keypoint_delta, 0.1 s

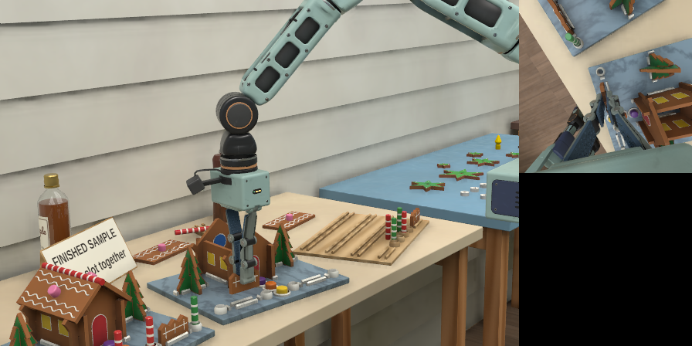R -41 474 1349, 1 100 0, -62 1 78, 7. Base. Camera 549, -1 22 98, 100 3 0

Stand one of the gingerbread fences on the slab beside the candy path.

R501505500495500504501500496 B500500500
